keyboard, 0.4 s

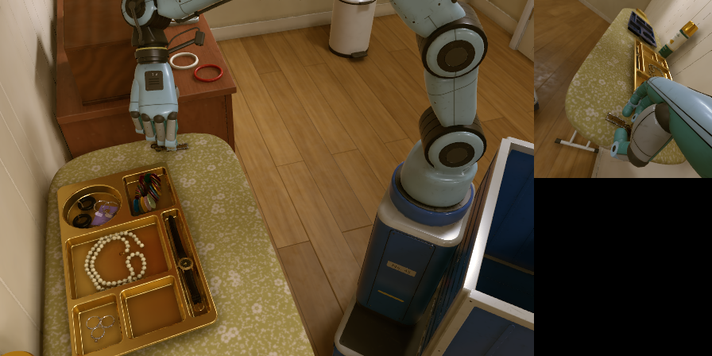R -197 652 738, 0 100 1, 12 1 -99, 14, tips 20 33 128, 21 77 129, 7 52 88, -12 48 79, -25 46 71. Camera 667, 0 72 69, 100 0 0

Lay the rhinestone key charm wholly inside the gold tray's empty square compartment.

> a2 f9 s8 q3 x2 thumb 0 0 1 index -1 4 1 middle 0 0 2 ring 0 0 1
